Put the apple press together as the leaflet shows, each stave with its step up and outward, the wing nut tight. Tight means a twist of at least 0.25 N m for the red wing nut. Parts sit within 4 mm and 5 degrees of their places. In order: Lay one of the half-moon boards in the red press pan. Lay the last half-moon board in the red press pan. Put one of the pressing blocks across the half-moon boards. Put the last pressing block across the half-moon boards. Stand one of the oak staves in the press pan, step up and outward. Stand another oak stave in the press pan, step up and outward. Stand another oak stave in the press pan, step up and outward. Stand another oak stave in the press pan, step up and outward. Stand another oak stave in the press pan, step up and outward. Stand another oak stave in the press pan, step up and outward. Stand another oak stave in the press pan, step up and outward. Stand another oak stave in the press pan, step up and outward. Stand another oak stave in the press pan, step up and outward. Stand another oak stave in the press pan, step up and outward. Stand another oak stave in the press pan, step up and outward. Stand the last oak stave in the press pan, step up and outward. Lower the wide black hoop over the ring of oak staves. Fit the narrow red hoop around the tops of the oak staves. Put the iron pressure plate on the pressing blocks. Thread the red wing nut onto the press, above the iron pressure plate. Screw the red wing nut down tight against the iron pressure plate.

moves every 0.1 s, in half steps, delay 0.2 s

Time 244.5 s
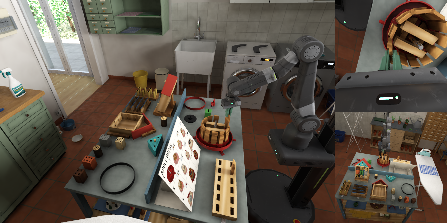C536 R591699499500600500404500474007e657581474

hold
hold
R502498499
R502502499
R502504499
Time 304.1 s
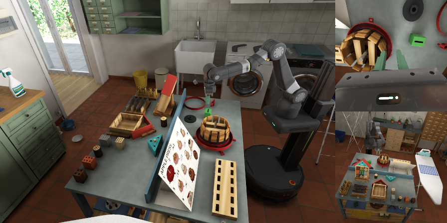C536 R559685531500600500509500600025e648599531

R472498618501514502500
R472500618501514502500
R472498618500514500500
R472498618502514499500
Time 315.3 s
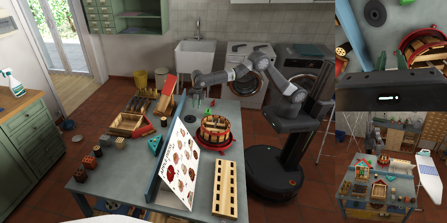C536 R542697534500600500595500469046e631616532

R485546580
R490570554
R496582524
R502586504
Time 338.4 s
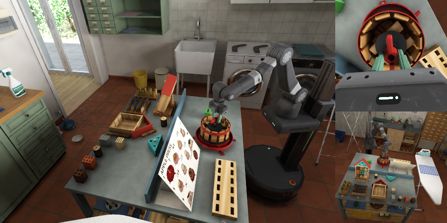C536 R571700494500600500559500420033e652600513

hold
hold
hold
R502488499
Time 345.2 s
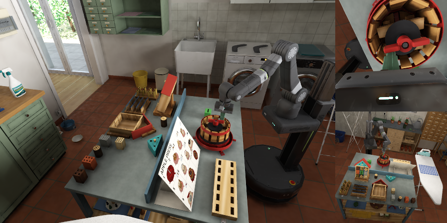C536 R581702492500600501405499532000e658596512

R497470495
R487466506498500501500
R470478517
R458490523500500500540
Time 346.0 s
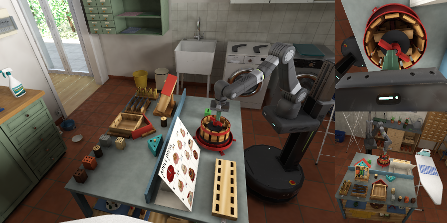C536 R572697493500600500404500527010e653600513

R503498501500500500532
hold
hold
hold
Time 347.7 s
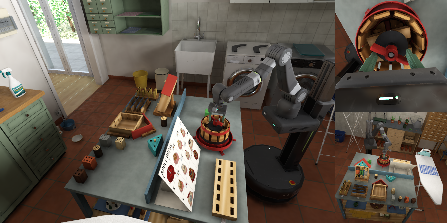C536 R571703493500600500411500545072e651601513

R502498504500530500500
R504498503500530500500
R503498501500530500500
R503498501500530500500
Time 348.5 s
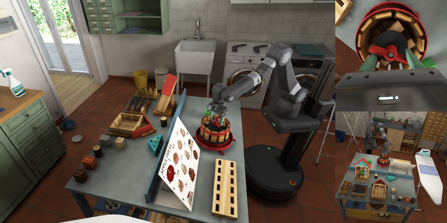C536 R571703493500600500443500582072e651601513

R501498502500528500500
R503498501500530500500
R503498501500530500500
R503498501500530500500
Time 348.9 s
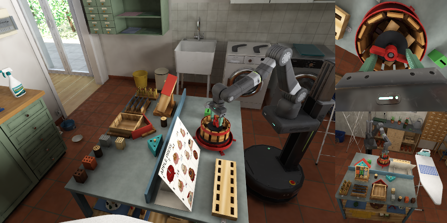C536 R571703493500600500460500592072e651601513

R503498501500530500500
R504498503500530500500
R502498504498530501500
R501498502498530501500
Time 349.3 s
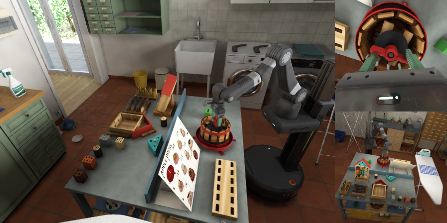C536 R571703493500600500483500599072e651601513

R503498501500530500500
R503498501500530500500
R503498501500530500500
R503498501500530500500
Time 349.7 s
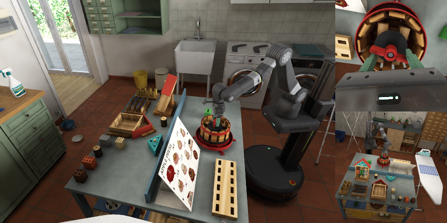C536 R571703494500600500506500600072e651601513

R503498501500492500500
hold
hold
hold
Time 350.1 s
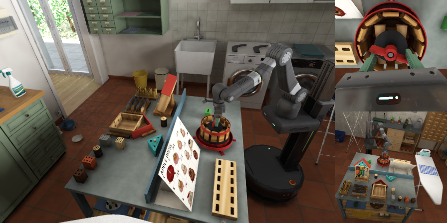C536 R571703494500600500509500600072e651601513

hold
R501498502500506500500
R501498502500512500500
R501498502500514500500
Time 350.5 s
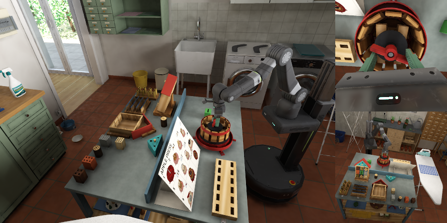C536 R571703494500600500510500599072e651601513

R503498501500512500500
hold
R503498501498506501500
hold
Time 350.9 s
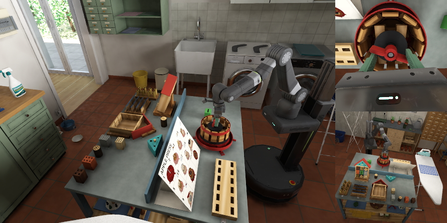C536 R571703494500600500518500598072e651601513

hold
R503494501500492500500
R504482503502480499500
R501450502500486500500
R505420502
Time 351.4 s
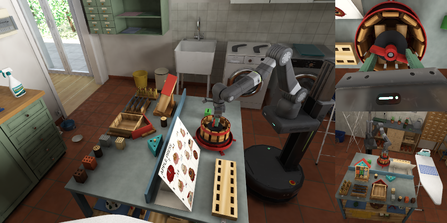C536 R571702494500600500512500599072e652601513

R527404509500500500500
R553404517
R581424525
R604450532
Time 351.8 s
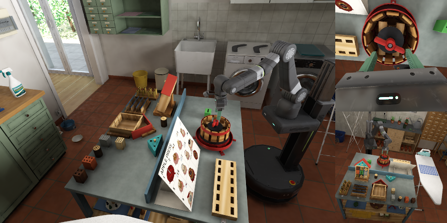C536 R575685495500600500508500600072e662592517

R611462533
R607466533
R583476524
R554484516
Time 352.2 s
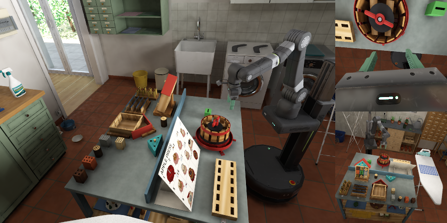C536 R597673501499600500508500600072e684581526

R526492508
R508498503
hold
hold
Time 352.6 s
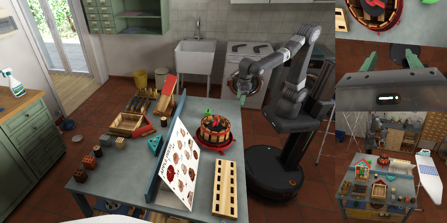C536 R607670504500600500508500600072e690579529

hold
hold
hold
hold
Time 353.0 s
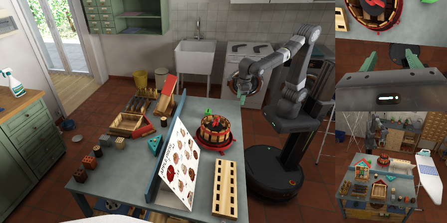C536 R607670504500600500508500600072e690579529

hold
hold
hold
hold
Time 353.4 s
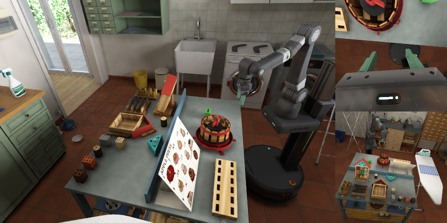C536 R607670504500600500508500600072e690579529

hold
hold
hold
hold
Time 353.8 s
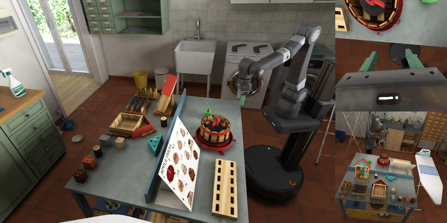C536 R607670504500600500508500600072e690579529

done
